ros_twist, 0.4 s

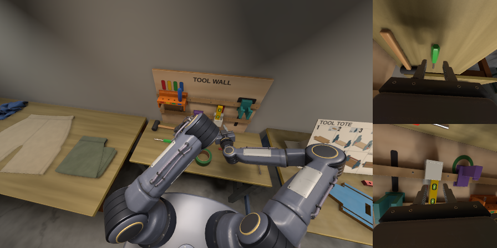R 580 -115 933, 95 18 -24, -23 95 -20, 41. L 523 183 830, 0 58 -82, -100 1 0, 41. Base. Camera 50 12 1547, 64 11 -76, 17 -99 0

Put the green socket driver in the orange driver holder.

right_twist: {linear: {x: -0.035, y: -0.065, z: -0.064}, angular: {x: -0.73, y: 0.73, z: 0.74}}
right_gripper: {position: 0.041}
left_twist: {linear: {x: 0.000, y: 0.000, z: 0.000}, angular: {x: 0.00, y: 0.00, z: 0.00}}
left_gripper: {position: 0.041}
cmd_vel: {linear: {x: 0.000, y: 0.000}, angular: {z: 0.000}}
